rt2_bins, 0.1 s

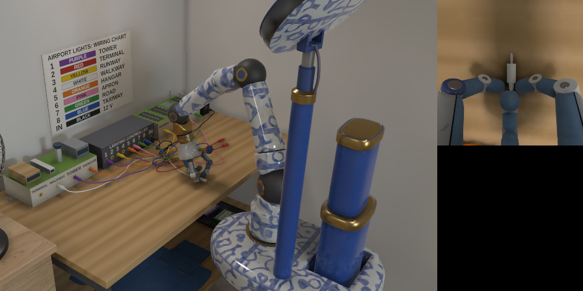R 408 -87 2, -31 -6 -95, 45 87 -21, 21, tips 0 -18 133, 15 9 133, 18 -11 95. Base. Camera -516 1185 960, 49 -74 -46, -82 -57 4

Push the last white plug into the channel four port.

0 128 128 127 128 128 128 218 128 128 128 128 128 128 128 128 128 128 128 128
